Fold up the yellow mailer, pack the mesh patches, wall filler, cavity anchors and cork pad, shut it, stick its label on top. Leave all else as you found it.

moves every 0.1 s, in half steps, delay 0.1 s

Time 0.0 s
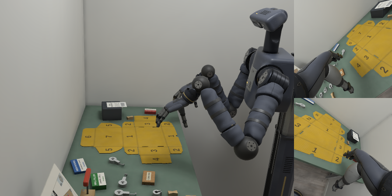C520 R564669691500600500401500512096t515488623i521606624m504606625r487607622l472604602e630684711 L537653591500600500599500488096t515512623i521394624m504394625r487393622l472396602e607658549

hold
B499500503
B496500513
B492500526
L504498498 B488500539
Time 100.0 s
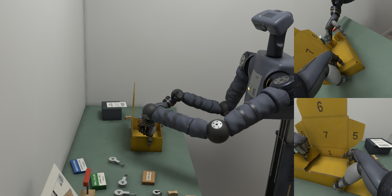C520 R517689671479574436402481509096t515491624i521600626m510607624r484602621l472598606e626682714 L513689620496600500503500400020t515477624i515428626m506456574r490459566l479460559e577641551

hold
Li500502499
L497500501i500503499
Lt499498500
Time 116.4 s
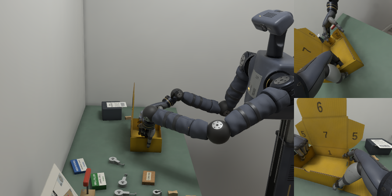C520 R517688671480574436402481509096t515490624i521600626m509607625r484602621l472598606e625682714 L512692617493600498503498400002t515469625i517450622m507454559r490457556l478458551e577642550

L509570489507498493500
R498506499 L513584487505498491500t502475491i501508496
Rt500498499i500507497m495502499r504503500l500504498 L512584484i501507497
Rt500495498m495500500r503502501l500508496
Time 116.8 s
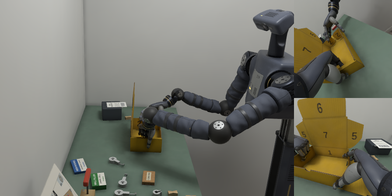C520 R518688671480574436402481509096t515492624i521600626m509608625r484604620l472598606e625682714 L512693618493600500503501400003t515472625i518453621m506455557r490457556l478458551e578643551

R489506498501500498500t500493497i500507497m495501499r503504500l501505497 L490508496501500498500i501506497
R488504497m494500499r503505500l500504497
Rm495501500r504505499 Li502508496
Rt500499500i500505498m495500500r505504499l499505497
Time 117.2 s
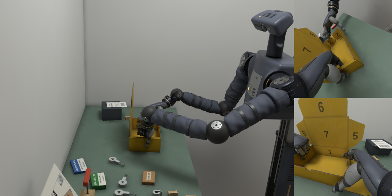C520 R517688671480575436402481508096t515485621i521604625m507609623r484610620l472602603e625682714 L511692618493600499503499400002t515469625i517450622m507454559r490457556l478458551e577642552

Rm494500500 L501514498
Rm494499500r506501500l500502498
Rm493498500r507499500l500502498
Rm493498501 Lt501485495i500505497m500500502
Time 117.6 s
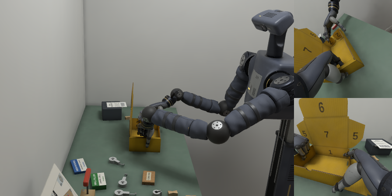C520 R517688671480574436402481508096t515485622i521605624m506610623r485612620l472605602e625682714 L511692618493600499503500400002t515469625i519450622m507454559r490457556l478458551e577642552

R496502500m492498501r507498500 L500512496t500497500i500501500m500500501
Rm492498501r508497500 L501510494t500501500i500499500
R496502500m492498500 L501508491t500501500i500498500
R495502497r508497501 L501506491i500499500
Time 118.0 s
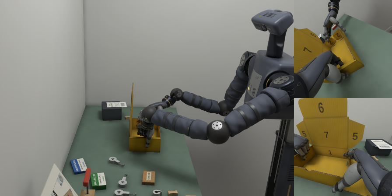C520 R517688671480574436402481508096t515485622i521605624m506609624r485612619l473604602e625682714 L511692618493600500503500400005t515472625i518449622m507454559r490457556l478458551e577642551

R495500497m492499500r508497501 L501504491
Rr509496501 L500502493i500499500m500501502r500500501l500500501
R497502501m491500500 Li500500501
Rm491500499r509496501l499504498 L499502495t500499499i500500501m500501502
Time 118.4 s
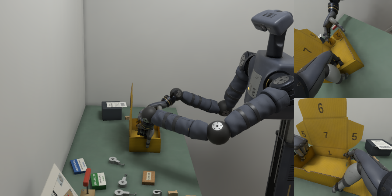C520 R516688671480575436402481508096t515485622i521605624m505608625r486611620l473604602e624682714 L511692617494600500503501400006t515472625i518448622m507454560r490457556l478458551e578643551

Li500501500m500501502
R498502499r509495501 Lm500501502
Rm490501499r510495501l500499500 Lm500501502
R498502496l500499500 L499502497
R499502495m490502499r510494501 L499500497m500501502
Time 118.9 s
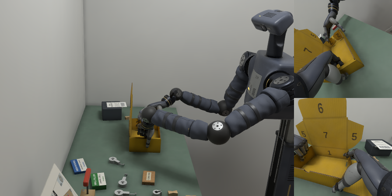C520 R516688671480575436402481508096t515485622i521605624m505607624r486611620l472607600e624682714 L511692617494600500503501400005t515471624i518448623m507454561r490457557l478458552e578642550

R500502493m489502499 L498498496
R500502493m489502499r511494501 L498498496
Rm489502499 L499498497i500501499
Rr511493501 Lt501496500i498495502m499501513r500503509l501503508
